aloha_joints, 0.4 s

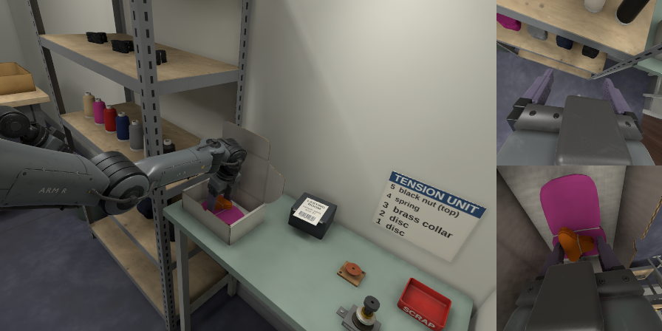R joints 49 -8 12 36 17 -82 81, 672 -181 845, 3 21 -98, -99 17 0, 64. L joints -15 12 -13 133 16 -78 2, 441 220 957, 63 0 -78, 0 -100 1, 94. Torso joints 478. Base. Camera 70 -634 1440, 74 44 -51, 55 -83 9
[-0.257, 0.209, -0.227, 2.316, 0.274, -1.354, 0.037, 1.00, 0.849, -0.138, 0.209, 0.635, 0.295, -1.435, 1.409, 0.68, 0.478, 0.000, 0.000, 0.000]

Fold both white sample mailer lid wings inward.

[-0.257, 0.210, -0.228, 2.316, 0.274, -1.354, 0.038, 1.00, 0.850, -0.138, 0.209, 0.635, 0.295, -1.435, 1.410, 1.00, 0.478, 0.000, 0.000, 0.000]
